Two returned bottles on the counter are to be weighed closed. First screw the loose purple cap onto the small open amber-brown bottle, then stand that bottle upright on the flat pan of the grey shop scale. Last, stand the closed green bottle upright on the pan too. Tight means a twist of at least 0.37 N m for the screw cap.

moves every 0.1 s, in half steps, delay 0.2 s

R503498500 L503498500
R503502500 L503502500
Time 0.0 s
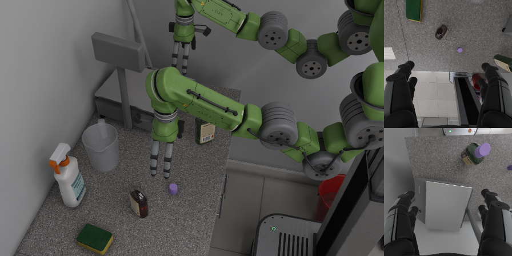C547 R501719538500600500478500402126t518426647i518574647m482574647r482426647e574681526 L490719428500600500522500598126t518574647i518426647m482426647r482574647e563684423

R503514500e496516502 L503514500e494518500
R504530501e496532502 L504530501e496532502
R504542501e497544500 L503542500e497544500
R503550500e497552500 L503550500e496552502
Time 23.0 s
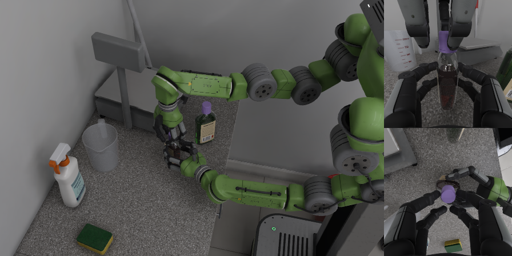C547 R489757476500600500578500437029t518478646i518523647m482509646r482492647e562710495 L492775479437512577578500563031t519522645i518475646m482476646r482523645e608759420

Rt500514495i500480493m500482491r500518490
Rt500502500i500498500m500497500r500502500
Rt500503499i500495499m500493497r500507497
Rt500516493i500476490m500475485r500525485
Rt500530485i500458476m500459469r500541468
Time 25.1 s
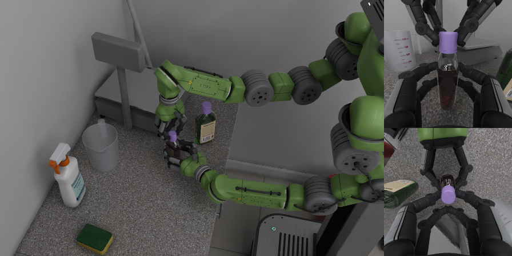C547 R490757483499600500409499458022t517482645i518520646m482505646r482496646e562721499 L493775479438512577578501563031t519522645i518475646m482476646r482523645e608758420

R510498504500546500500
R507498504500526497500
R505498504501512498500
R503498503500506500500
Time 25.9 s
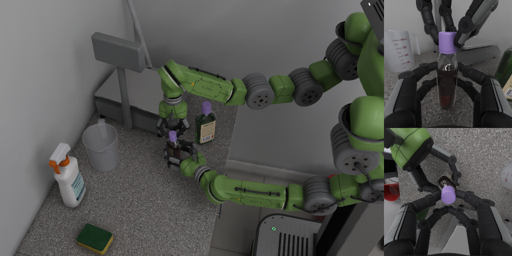C547 R492757484500600500400500502022t515482645i518520646m482505646r482496646e563723499 L493775479439512578579501561031t519522645i518475646m482475646r482522645e607758420

R502498504500490500500t500499500i500501500m500501500r500499500e499488502 Le503502500
R500498503500486500500t500499500i500501500m500501500r500499500
R500498503500484500500t501498499i500501499m500501499r500499499
R502498501500482500500i500501499m500502499r500498499
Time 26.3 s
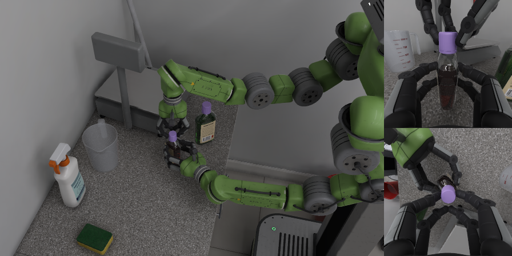C547 R492757484500600500400500496027t515480646i518523646m482507647r482493647e563721499 L493775479438512578578501562031t519522645i518475646m482476646r482523645e608759420

R500498500500482500500t501491501i500508500m500512500r500488500
R500500500500484500500t502487501i500514500m500522500r500478500
R502484501500490500500t502489502i500511501r500479501
R503458500500496500500t502496500i500505500m500514500r500486500
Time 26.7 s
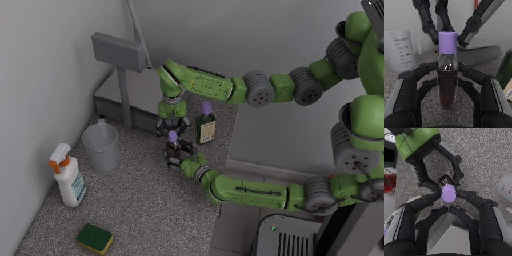C547 R491757484500600500401500483036t516475645i518527646m482513646r482488646e563720499 L492775479437512577578500563031t519522645i518475646m482476646r482523645e608759420

R507442519t501501500i500498500 L502490501
R512444553i500496500 L503470503
R517458584i500496500 L502436504
R521474598 L502408507500502500500e496482502
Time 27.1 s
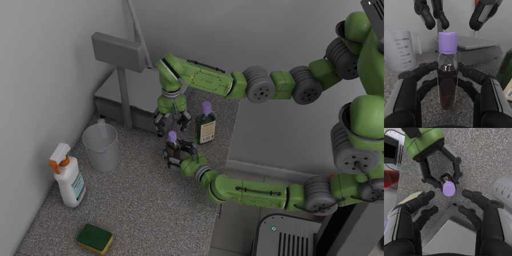C547 R492748487500600500402500480050t518468646i518534646m482530646r482470647e563712502 L492774479437512577578500563031t519522645i518475646m482476646r482523645e608758420

R523488605 L501394520500504500500e485490502
R520494605 L498394536500506500500e469494508
R518498604 L494410556500510500500e454492513
R520500602 L490432579500516500500
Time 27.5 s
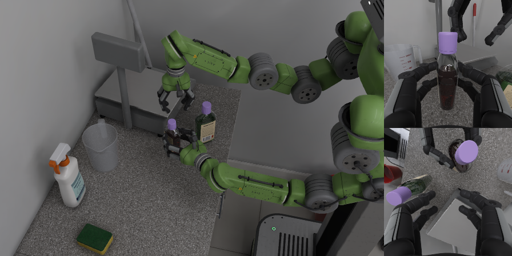C547 R495743508499600499402499480046t518469646i518531646m482530646r482470646e568709513 L492755482439512578579500562031t519522645i518475646m482476646r482523645e605755420

R520498602e516484549 L488452596502520501500e461490514
R521498603 L489466604500520503500
R521498603 L487478606500522500500
R521500603 L486484607500520500500
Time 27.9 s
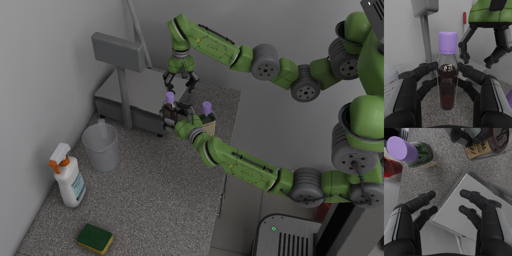C547 R499743531500600499402500480046t518469646i518531646m482530646r482470646e572707524 L490741500449512585586500552031t519522645i518475646m482476646r482523645e592751426

R520498602 L485490609500518500500i501549469m501549468r501456476
R520498602 L483494607500516500500
R520498599 L480500605500514500500
R521498601 L477504605500512500500
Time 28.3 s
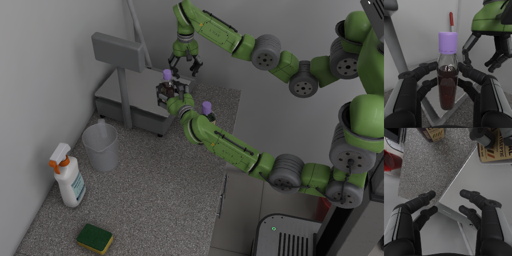C547 R503743554500600499402500480046t518469646i518531646m482530646r482470646e573706535 L486739525462512592592500538031t519522645i518475646m482476646r482523645e577746437

R520498602 L476512604499512502500
R521498601 L477520602500512503500
R521498598 L483528583502510501500
R519498591 L491530556500506500500
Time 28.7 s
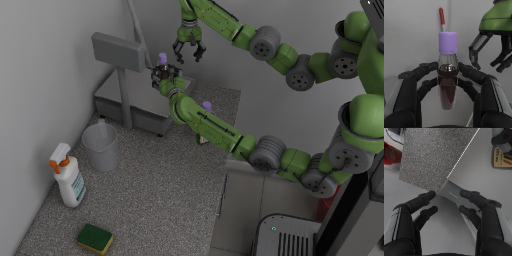C547 R507743580500600499402500480046t518469646i518531646m482530646r482470646e573704547 L480741551473512595596500527031t519522645i518475646m482476646r482523645e563738451

R518496574 L496528529500504500500
R513494546 L500520506
R510496522 L502514494
R505496504 L502508494
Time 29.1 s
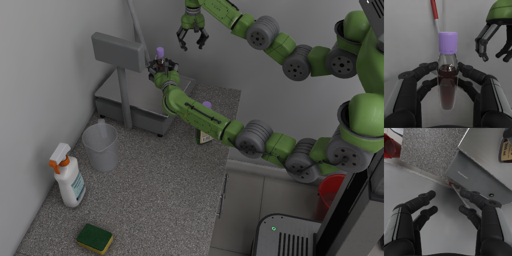C547 R510744597500600499402500480046t518469646i518531646m482530646r482470646e573702557 L478747560477512596597500524031t519522645i518475646m482476646r482523645e558736456

L501506496
R503498497
L503504497
hold
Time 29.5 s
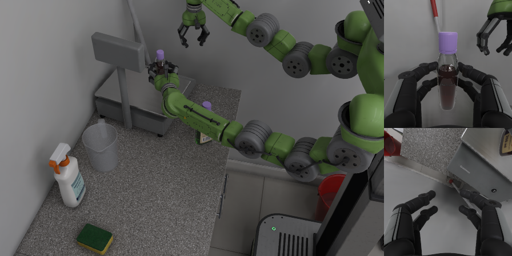C547 R510743598500600500402500480046t518469646i518531646m482530646r482470646e573702557 L478749560476512596597500524031t519522645i518475646m482476646r482523645e558736457

hold
hold
hold
hold
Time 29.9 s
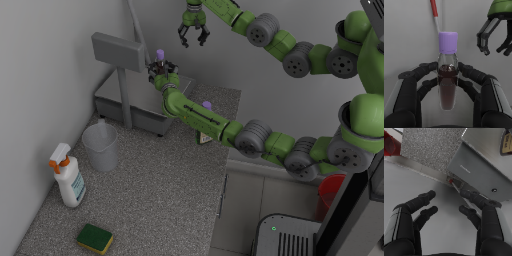C547 R510743599500600500402500480046t518469646i518531646m482530646r482470646e573702557 L478749560476512596597501524031t519522645i518475646m482476646r482523645e558736457

R502498494
R502498491
R502498491
hold
